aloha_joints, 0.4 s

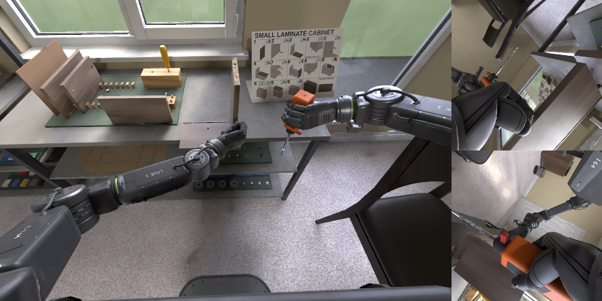R joints 99 69 -115 102 -10 41 3, 532 -194 986, 76 56 -33, -62 78 -9, 25, tips 13 11 105, 17 55 106, 4 43 100, -11 41 96, -23 48 90. L joints 46 27 -77 99 -43 -26 -3, 580 -50 906, 99 -10 8, 9 99 12, 0, tips 24 -44 70, 14 -46 106, 5 -37 68, -9 -34 62, -20 -33 59. Torso joints 681. Base. Head -2 52. Camera 129 -4 1344, 61 -2 -79, -4 -100 0
[0.810, 0.470, -1.340, 1.728, -0.754, -0.454, -0.060, 0.00, 0.024, -0.044, 0.070, 0.014, -0.046, 0.106, 0.005, -0.037, 0.068, -0.009, -0.034, 0.062, -0.020, -0.033, 0.059, 1.733, 1.203, -2.006, 1.776, -0.168, 0.720, 0.056, 0.31, 0.013, 0.011, 0.105, 0.017, 0.055, 0.106, 0.004, 0.043, 0.100, -0.011, 0.041, 0.096, -0.023, 0.048, 0.090, 0.681, 0.000, 0.000, 0.000, -0.035, 0.907]

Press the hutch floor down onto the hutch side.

[0.886, 0.489, -1.381, 1.816, -0.581, -0.556, -0.116, 0.00, 0.018, -0.038, 0.068, 0.014, -0.042, 0.105, 0.005, -0.036, 0.064, -0.009, -0.033, 0.056, -0.019, -0.032, 0.050, 1.737, 1.204, -2.008, 1.777, -0.171, 0.720, 0.061, 0.13, 0.010, 0.034, 0.103, 0.017, 0.040, 0.102, 0.004, 0.032, 0.093, -0.008, 0.033, 0.091, -0.021, 0.041, 0.087, 0.681, 0.000, 0.000, 0.000, -0.037, 0.907]
